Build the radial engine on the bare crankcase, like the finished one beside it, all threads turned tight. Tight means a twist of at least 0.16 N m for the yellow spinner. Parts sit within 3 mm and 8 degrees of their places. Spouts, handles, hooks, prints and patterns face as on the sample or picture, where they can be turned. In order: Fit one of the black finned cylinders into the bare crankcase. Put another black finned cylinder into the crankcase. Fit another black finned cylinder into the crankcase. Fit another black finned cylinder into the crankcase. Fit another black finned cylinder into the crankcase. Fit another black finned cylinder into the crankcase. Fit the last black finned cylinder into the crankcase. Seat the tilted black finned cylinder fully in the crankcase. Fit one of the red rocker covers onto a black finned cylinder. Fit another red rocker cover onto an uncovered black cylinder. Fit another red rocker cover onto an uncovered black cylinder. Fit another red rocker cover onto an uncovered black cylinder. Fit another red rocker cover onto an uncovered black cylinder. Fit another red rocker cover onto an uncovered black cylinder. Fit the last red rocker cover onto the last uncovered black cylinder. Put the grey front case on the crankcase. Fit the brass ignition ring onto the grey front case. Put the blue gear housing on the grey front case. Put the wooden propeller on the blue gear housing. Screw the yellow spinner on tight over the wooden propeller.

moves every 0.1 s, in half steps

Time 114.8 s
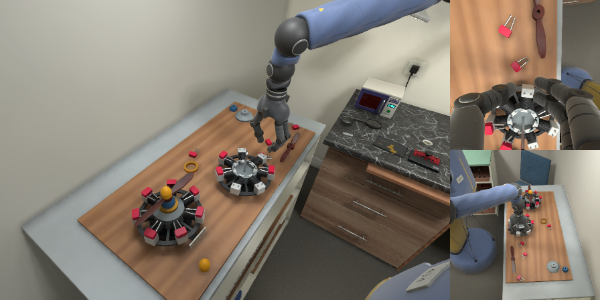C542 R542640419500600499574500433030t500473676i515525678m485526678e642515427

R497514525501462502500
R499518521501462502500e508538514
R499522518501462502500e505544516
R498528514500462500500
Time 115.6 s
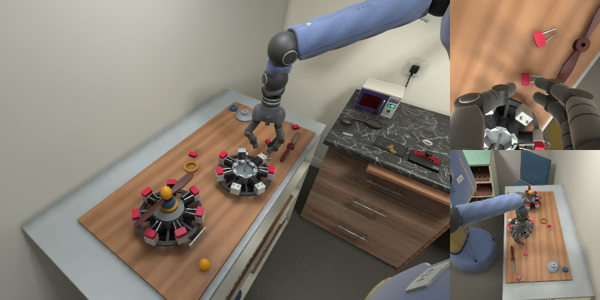C542 R541651427499600499599500484030t500473676i515525678m485526678e641524431

R500524500503486500500e497528510
R500512497
R500502497500498500500
hold
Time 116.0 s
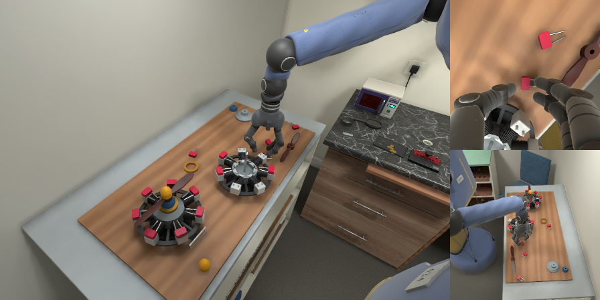C542 R541655427499600500600501491030t500473676i515525678m485526678e641527432

hold
hold
hold
R500504497500502500500t500501500i500499500m500498500
R499512496t500504499i500497499m500496499
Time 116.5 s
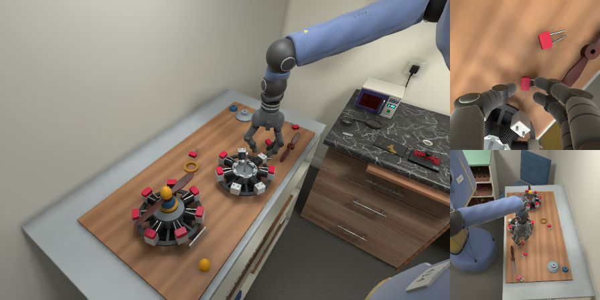C542 R541656427499600500599501490029t500474676i515525678m485525678e641528432

R500520497500502500500t500501500i500499500m500498500
R499522498500504500500m500500501
R500518497m500501501
R499512496m500501500
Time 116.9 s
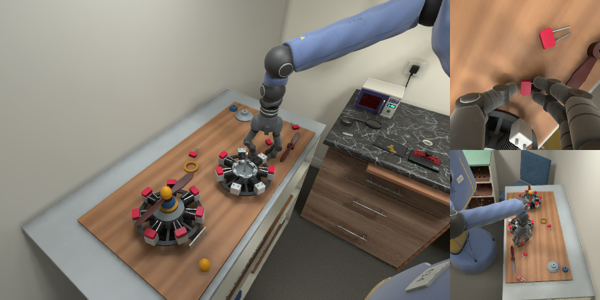C542 R541661427500600500599500488027t500475676i515524678m485525679e640530433

hold
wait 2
Rt500504500i500496500m500495500
hold
Ri500496500
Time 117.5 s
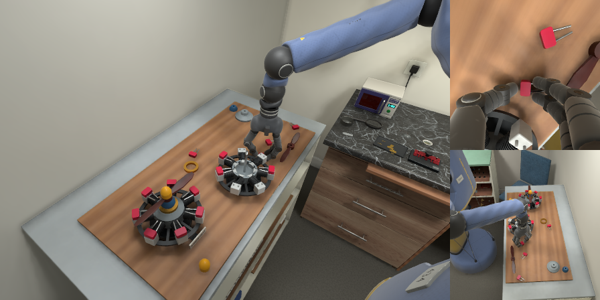C542 R541661427500600500599500488023t500477676i515522678m485523678e639531433

Rt500504500i500496500m500495500
Rt500504500i500496500m500495500
Ri500496501
Rt500498500i500495500m500494499
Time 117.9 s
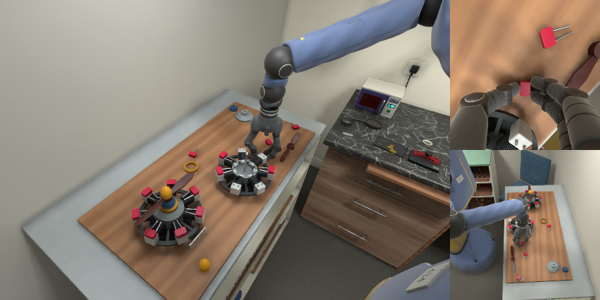C542 R541661427500600499599500488018t500480676i515519678m485521679e639531433

Rt500498500i500494500m500493499
Ri500498499m500493499
Rm500493499
Rm500493500
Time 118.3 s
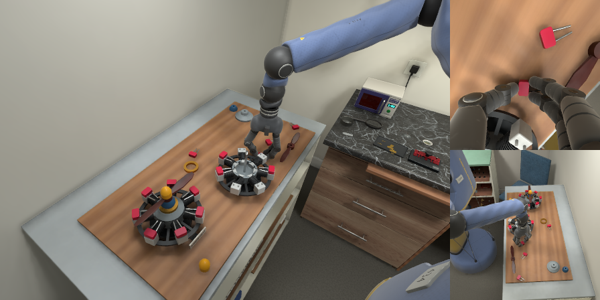C542 R541661427500600500599500488017t500477677i515517678m485518679e639531433

Rm500493499
Rm500493499
Rm500491499
hold
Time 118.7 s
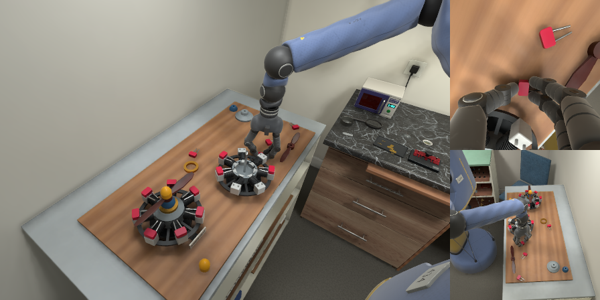C542 R541661427500600499599500488017t500477677i515517678m485517680e639531433

hold
Rm500494498
Rt500504499i500497499m500493497
Rt500507497i500494498m500492496
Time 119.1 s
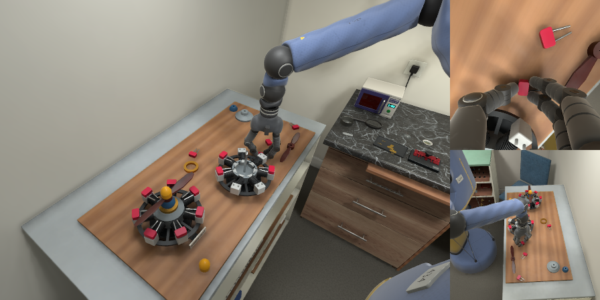C542 R541661427500600499599500488016t500477677i515517678m485515680e639531433

Rt500509497i500493498m500491496
hold
hold
hold
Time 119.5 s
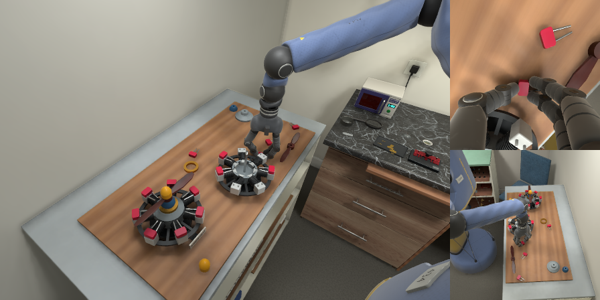C542 R541661427500600499599500488015t500478676i515517678m485515679e639531433

hold
R499498498501504502500
R498498504501512502500
R496498508500520500500
R496498511500528500500
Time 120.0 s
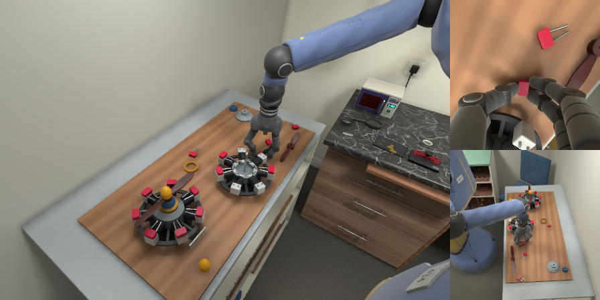C542 R540661428499600499598500480015t500478676i515516678m485515679e639531433

R494498512500532500500
R495498514500532500500e498504501
R496498511502532499500
R496498511503534500500
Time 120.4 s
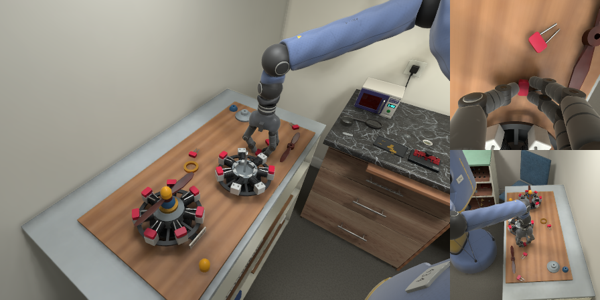C542 R539661431500600499590500457015t500478676i515516678m485515679e639532433

R496496511501532502500
R496498511500524500500
R496498508500516500500
hold
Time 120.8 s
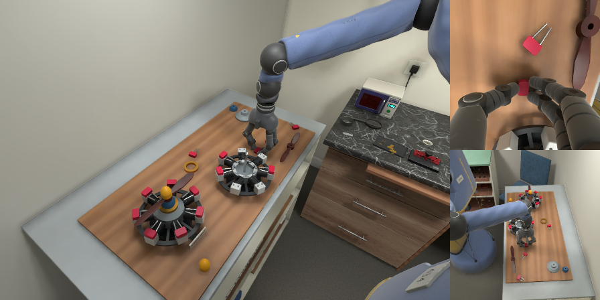C542 R539661434500600499581500442015t500478676i515516678m485515679e639533434

hold
hold
Rt500505499i500496499m500495499
Rt500501500i500499500m500499500
Rt500499500i500501500m500501500
